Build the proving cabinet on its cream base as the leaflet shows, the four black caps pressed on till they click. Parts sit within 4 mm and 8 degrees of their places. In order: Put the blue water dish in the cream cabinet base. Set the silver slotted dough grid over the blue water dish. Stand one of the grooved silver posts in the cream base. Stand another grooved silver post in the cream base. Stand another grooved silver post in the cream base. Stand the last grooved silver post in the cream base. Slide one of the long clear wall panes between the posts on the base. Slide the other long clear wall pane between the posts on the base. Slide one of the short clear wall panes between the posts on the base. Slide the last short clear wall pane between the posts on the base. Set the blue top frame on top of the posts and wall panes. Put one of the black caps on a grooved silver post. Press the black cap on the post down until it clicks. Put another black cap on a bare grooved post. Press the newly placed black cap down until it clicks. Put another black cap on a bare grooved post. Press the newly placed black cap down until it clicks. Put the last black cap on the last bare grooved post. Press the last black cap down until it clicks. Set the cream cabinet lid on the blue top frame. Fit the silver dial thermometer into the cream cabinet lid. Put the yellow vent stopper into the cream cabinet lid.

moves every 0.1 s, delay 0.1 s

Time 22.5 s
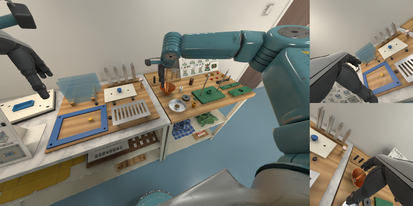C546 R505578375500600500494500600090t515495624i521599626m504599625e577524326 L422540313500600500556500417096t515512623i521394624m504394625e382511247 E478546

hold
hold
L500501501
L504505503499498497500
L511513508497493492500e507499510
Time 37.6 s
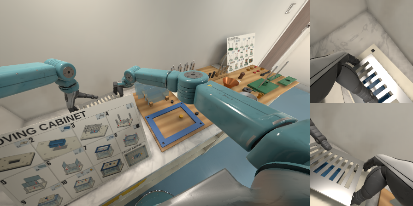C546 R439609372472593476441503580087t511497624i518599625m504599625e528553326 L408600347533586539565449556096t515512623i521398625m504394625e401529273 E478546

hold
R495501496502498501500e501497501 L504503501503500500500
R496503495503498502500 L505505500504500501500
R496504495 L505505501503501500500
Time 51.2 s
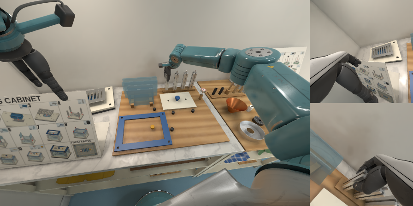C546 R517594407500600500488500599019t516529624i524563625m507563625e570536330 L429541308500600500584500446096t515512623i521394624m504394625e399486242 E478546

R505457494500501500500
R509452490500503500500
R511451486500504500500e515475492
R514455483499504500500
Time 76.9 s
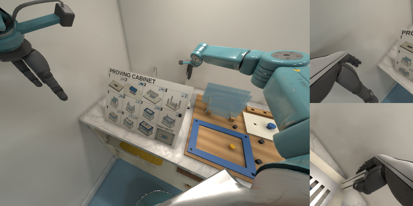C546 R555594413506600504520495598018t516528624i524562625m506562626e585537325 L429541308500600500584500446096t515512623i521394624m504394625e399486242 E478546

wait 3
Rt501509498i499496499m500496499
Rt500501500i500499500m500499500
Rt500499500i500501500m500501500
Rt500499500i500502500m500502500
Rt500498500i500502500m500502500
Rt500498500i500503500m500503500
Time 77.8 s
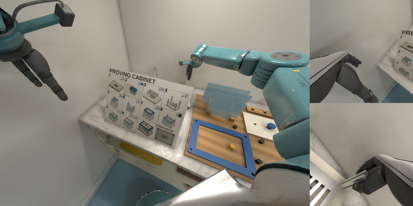C546 R555595413506600504520495598022t515526625i524563626m507564626e585537325 L429541308500600500584500446096t515512623i521394624m504394625e399486242 E478546

Rt500493500i500508500m500508500
Rt500496500m500507500
Rm500505500
Rm500502499
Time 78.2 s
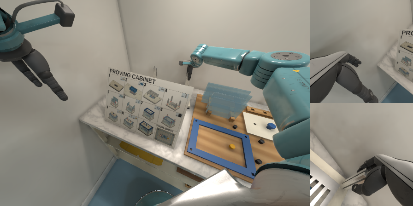C546 R555595413506600504520495598034t515521625i524570626m507571626e585537325 L429541308500600500584500446096t515512623i521394624m504394625e399486242 E478546

hold
hold
hold
hold
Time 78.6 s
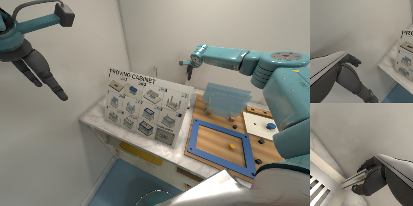C546 R555595413506600504520495598036t515521625i524572626m507573625e585537325 L429541308500600500584500446096t515512623i521394624m504394625e399486242 E478546

R500496500
R500486500
R500474500t500499500i499501500m500501500
R499464500
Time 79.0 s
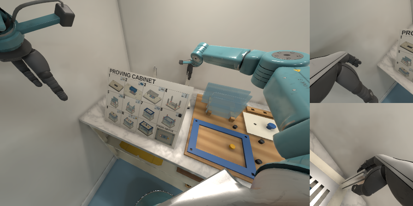C546 R555593413506600503520495598036t515521625i524572626m507573625e585536324 L429541308500600500584500446096t515512623i521394624m504394625e399486242 E478546

R498461495500499499500e503482497
R496463487500497500500e510481493
R493472479500495500500
R491484473500493500500
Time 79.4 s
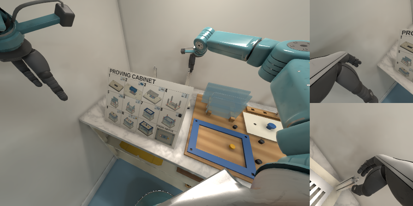C546 R554577410506600504518495598038t515520625i523573626m507574625e588530323 L429541308500600500584500446096t515512623i521394624m504394625e399486242 E478546

R490493472499492500500
R492497475499493500500
R494499482499496500500
R497500492500498500500
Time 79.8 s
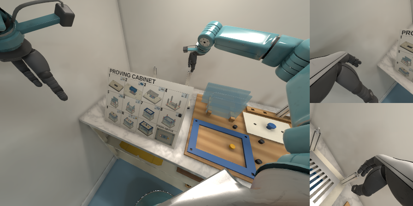C546 R550572399506600505508495600038t515520625i523573626m507574625e595528318 L429541308500600500584500446096t515512623i521394624m504394625e399486242 E478546

hold
hold
hold
hold
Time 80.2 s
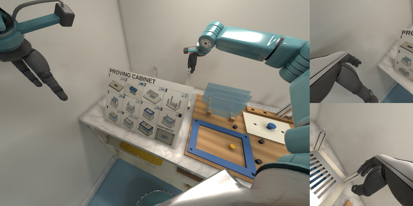C546 R550572397506600505506495600038t515520625i523573626m507574625e597528317 L429541308500600500584500446096t515512623i521394624m504394625e399486242 E478546

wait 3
B499498497
B496493488
B490485474
B484476460
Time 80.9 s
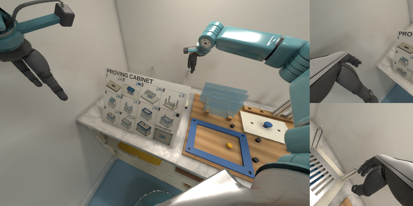C546 R550572397506600505506495600038t515520625i523573626m507574625e595528318 L430541308500600500584500446096t515512623i521394624m504394625e399486241 E478546

B480469448
B476464439
R500501500 B473461433
R500500499 B472459430
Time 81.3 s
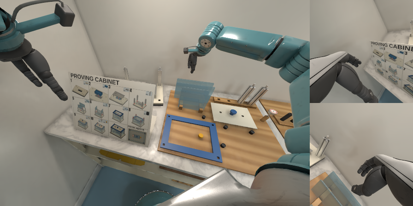C546 R550573397506600505506495600038t515520625i523573626m507574625e591528320 L429541308500600500584500446096t515512623i521394624m504394625e396485240 E478546

B472459429
B473461432
B475465438
B479469446
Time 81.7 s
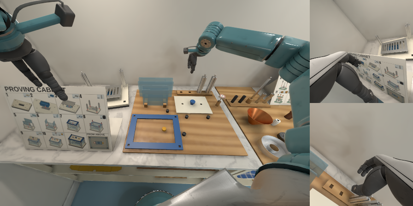C546 R549573397505600505506495600038t515520625i523573626m507574625e591529320 L429541308499600500584500446096t515512623i521394624m504394625e396485240 E478546

B483475457
B489483470
B494491484
hold
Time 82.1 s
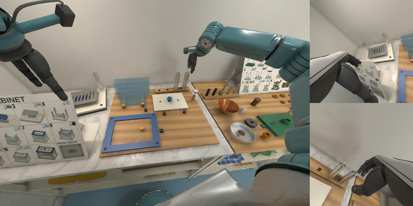C546 R549573397505600505506495600038t515520625i523573626m507574625e595529318 L429540308499600500584501446096t515512623i521394624m504394625e398486242 E478546

hold
hold
hold
hold
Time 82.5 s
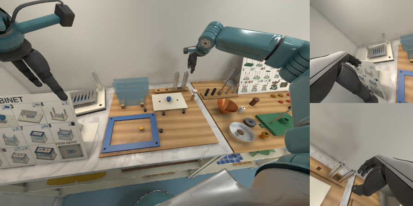C546 R549573397505600505506495600038t515520625i523573626m507574625e597529317 L429541308500600500584500446096t515512623i521394624m504394625e399486242 E478546

hold
hold
R492502507499498501500
R483503514498496502500
R474505520498494502500
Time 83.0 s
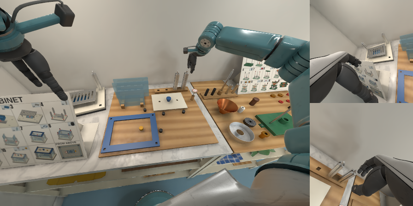C546 R548573398505600504505495600038t515520625i523573626m507574625e595529318 L429541308500600500584500446096t515512623i521394624m504394625e399486242 E478546

R470506523498492503500
R473510521498493503500
R480513516498495502500
R489516509499497501500
